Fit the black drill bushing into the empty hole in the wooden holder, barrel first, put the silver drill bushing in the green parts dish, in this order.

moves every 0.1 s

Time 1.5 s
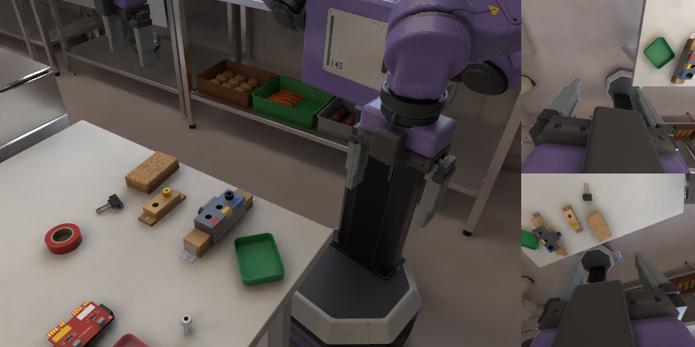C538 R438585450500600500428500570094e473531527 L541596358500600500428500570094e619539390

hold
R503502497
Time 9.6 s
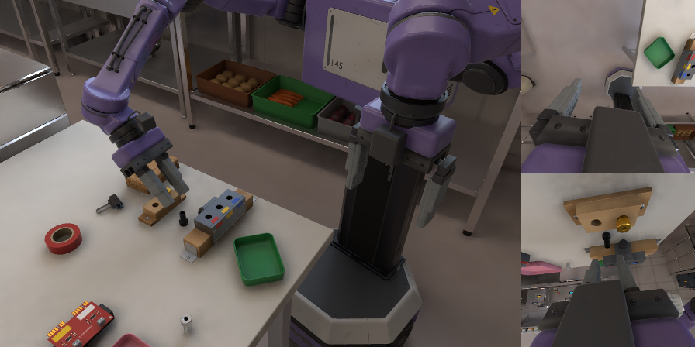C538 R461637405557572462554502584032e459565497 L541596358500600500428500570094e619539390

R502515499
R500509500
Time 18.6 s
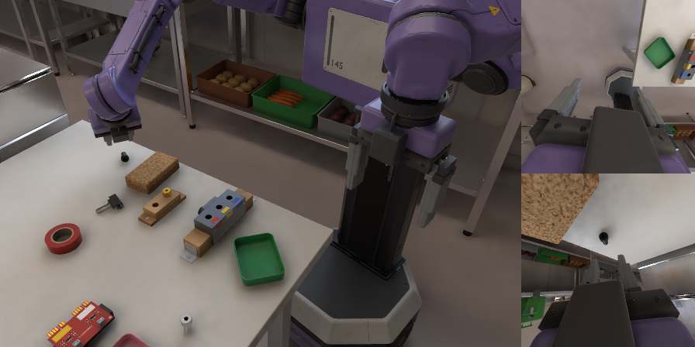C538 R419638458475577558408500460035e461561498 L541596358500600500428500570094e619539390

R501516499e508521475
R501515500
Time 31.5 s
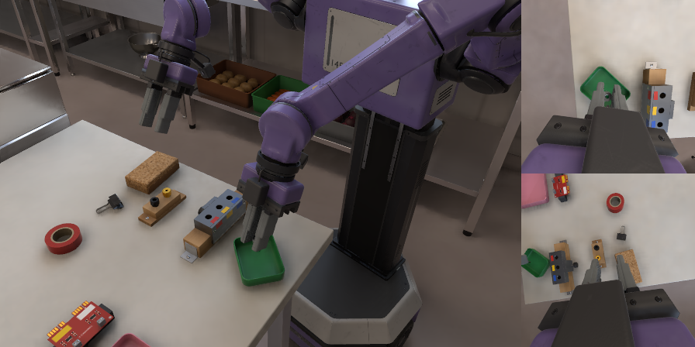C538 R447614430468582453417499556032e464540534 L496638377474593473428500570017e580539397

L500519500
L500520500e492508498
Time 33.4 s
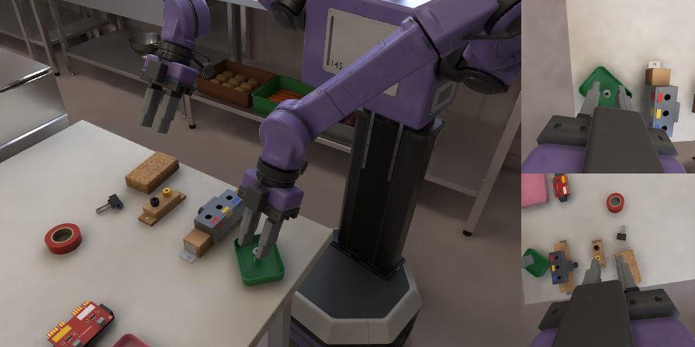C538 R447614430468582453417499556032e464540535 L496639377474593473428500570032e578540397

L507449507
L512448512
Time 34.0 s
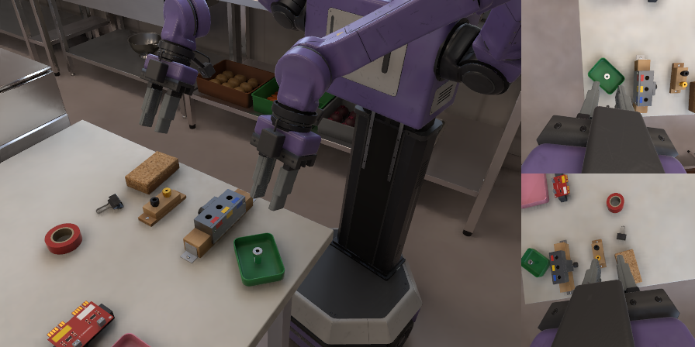C538 R447614430468582453417499556032e464540534 L502618383473593473428500570032e591530401

hold
hold
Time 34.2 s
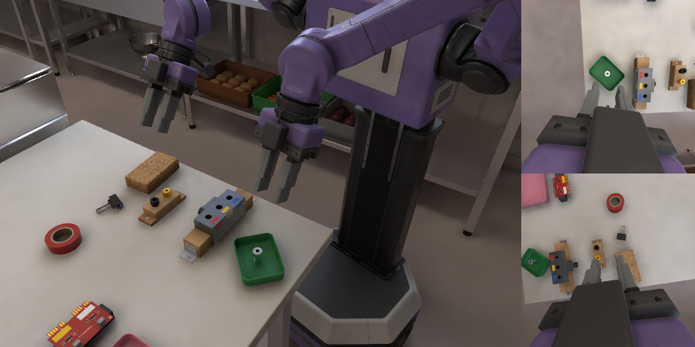C538 R447614430468582453417499556032e464540534 L503616384474593473428500570032e594529401

hold
hold
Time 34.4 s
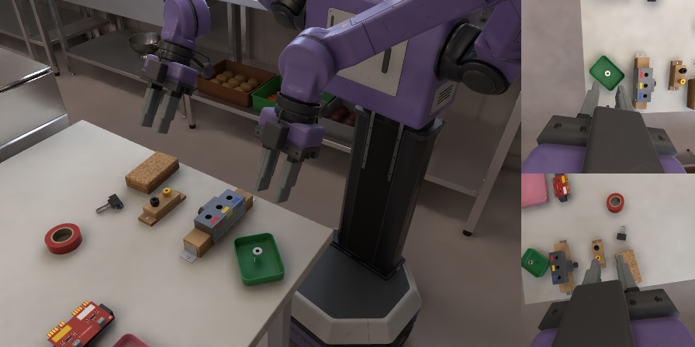C538 R447614430468582453417499556032e464540534 L503616384474593473428500570032e594529401

hold
hold
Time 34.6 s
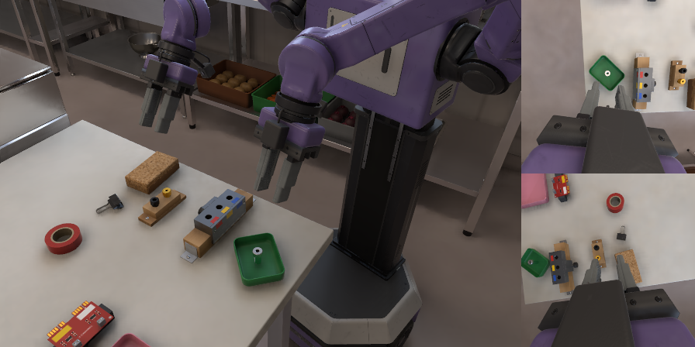C538 R447614430468582453417499556032e464540534 L503616384474593473428500570032e594530401

hold
hold
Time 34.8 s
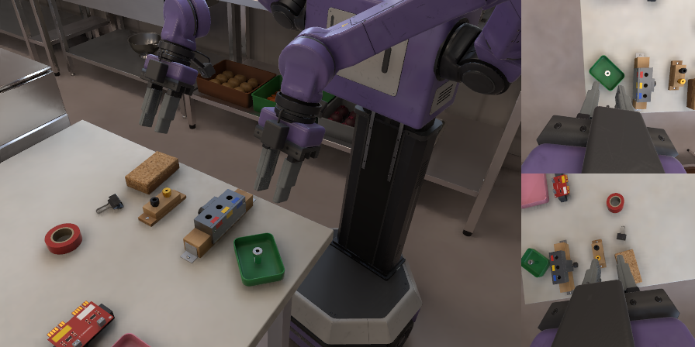C538 R447614430468582453417499556032e464540534 L503616384474593473428500570032e594530401

hold
hold
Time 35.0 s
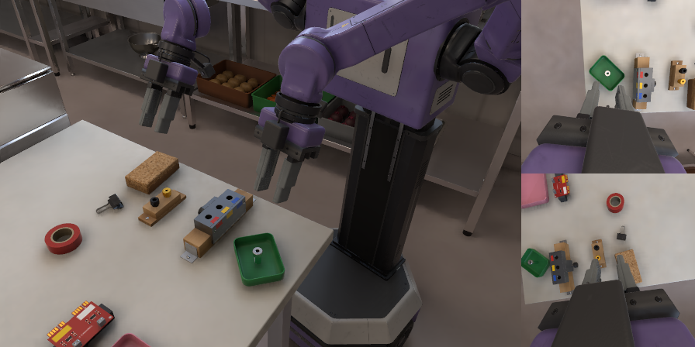C538 R447614430468582453417499556032e464540534 L503616384474593473428500570032e594530401

done
